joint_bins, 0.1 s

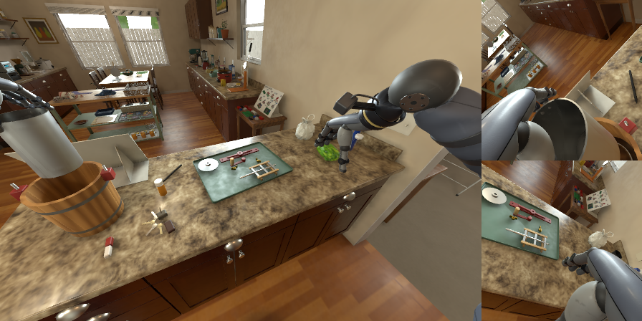R joints 85 69 -50 122 -102 97 -133, 466 -299 1257, 0 0 -100, 100 0 0, 96, tips 15 -12 123, 21 106 124, 4 106 125, -13 107 122, -28 104 102. L joints 110 55 -74 49 81 -86 -6, 627 525 1332, 0 -1 -100, -100 -2 0, 96, tips -2 9 120, 23 -125 115, 3 -111 121, -15 -107 119, -31 -112 97. Torso joints 788. Base. Camera 137 -10 1512, 79 -10 -61, -12 -99 0

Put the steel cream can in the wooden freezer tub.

128 128 128 128 128 128 128 255 128 128 128 128 128 128 128 128 128 128 128 128 128 128 128 122 133 129 131 129 132 127 255 128 128 128 128 128 128 128 128 128 128 128 128 128 128 128 128 128 128 128
